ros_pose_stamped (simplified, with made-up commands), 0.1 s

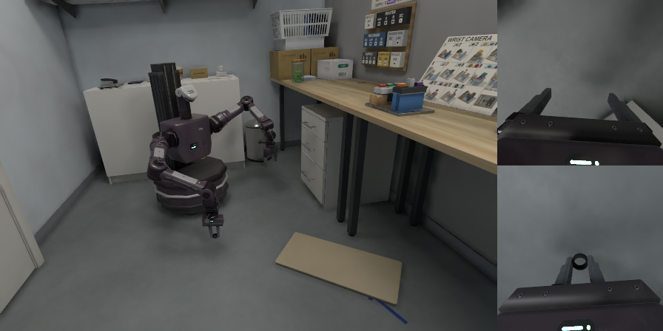R 517 -273 75, 1 0 -100, -81 -59 -1, 27. L 410 422 245, 0 0 -100, 0 100 0, 110. Base. Camera 1533 -1106 1027, -61 69 -39, 77 64 -6
right_pose: {position: {x: 0.5172, y: -0.2729, z: 0.0751}, orientation: {x: -0.891, y: 0.454, z: -0.004, w: 0.003}}
right_gripper: {position: 0.0272}
left_pose: {position: {x: 0.4096, y: 0.4217, z: 0.2450}, orientation: {x: 0.000, y: -1.000, z: 0.001, w: 0.001}}
left_gripper: {position: 0.1100}
base: {forward: 0.0000, left: 0.0000, turn_left: 0.000}

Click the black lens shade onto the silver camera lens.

right_pose: {position: {x: 0.5175, y: -0.2729, z: 0.1205}, orientation: {x: -0.891, y: 0.453, z: 0.001, w: 0.000}}
right_gripper: {position: 0.0213}
left_pose: {position: {x: 0.4095, y: 0.4217, z: 0.2451}, orientation: {x: 0.000, y: -1.000, z: 0.001, w: 0.001}}
